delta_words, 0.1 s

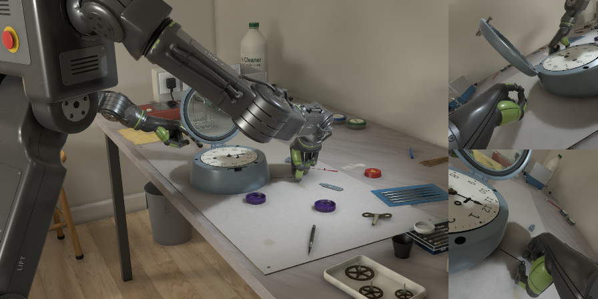R 163 559 1350, -9 100 3, 1 -3 100, 4, tips 17 33 106, 18 61 108, 6 43 74, -10 40 66, -22 39 59. L -149 528 1491, 36 93 -9, -88 31 -36, 0, tips 33 -78 94, 29 -110 122, 5 -40 64, -10 -38 59, -22 -37 54. Base. Camera 554, -1 33 94, 100 4 0

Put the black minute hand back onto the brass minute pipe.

R left 1 down 3 away 1 open 1t501500500i500500500m500500500r500500500l500500500 L right 0i500500500m500501501r500500500l500500500 B500500500
